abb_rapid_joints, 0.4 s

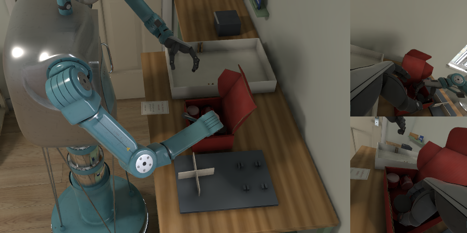R joints 33 16 -38 77 58 -63 -17, 463 -47 847, -26 22 -94, 67 74 -2, 43, tips 15 16 124, 21 77 126, 4 71 126. L joints 58 69 -91 114 21 4 122, 415 143 1007, -8 -92 -38, -99 3 13, 66, tips 15 -6 125, 21 -87 125, 4 -87 125. Torso joints 391. Base. Camera 206 -1073 2049, 10 68 -73, 99 -13 1
T_ROB_R: MoveAbsJ [32.8,15.8,-37.6,76.7,58.1,-63.0,-17.2], vmax, fine, tool0;
T_ROB_R: g_MoveTo 43.0;
T_ROB_R: Set_thumb [14.7,16.1,124.0];
T_ROB_R: Set_index [20.6,77.3,125.5];
T_ROB_R: Set_middle [3.7,70.9,125.5];
T_ROB_L: MoveAbsJ [58.2,68.7,-91.2,114.5,21.4,3.8,121.8], vmax, fine, tool0;
T_ROB_L: g_MoveTo 66.2;
T_ROB_L: Set_thumb [14.6,-6.0,124.5];
T_ROB_L: Set_index [20.9,-87.3,125.4];
T_ROB_L: Set_middle [4.3,-87.1,125.1];
Set_torso [390.5];
Set_base [0.0,0.0,0.0];

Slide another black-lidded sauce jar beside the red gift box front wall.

T_ROB_R: MoveAbsJ [32.7,16.6,-37.1,76.0,59.3,-62.9,-18.8], vmax, fine, tool0;
T_ROB_R: g_MoveTo 28.1;
T_ROB_R: Set_thumb [15.1,24.0,123.0];
T_ROB_R: Set_index [20.4,72.5,125.0];
T_ROB_R: Set_middle [3.9,67.6,124.8];
T_ROB_L: MoveAbsJ [58.1,68.7,-91.2,114.5,21.4,3.7,121.8], vmax, fine, tool0;
T_ROB_L: Set_thumb [14.7,-5.9,124.6];
T_ROB_L: Set_index [20.9,-86.7,125.4];
T_ROB_L: Set_middle [4.4,-87.3,125.1];
Set_base [0.0,-0.1,0.0];
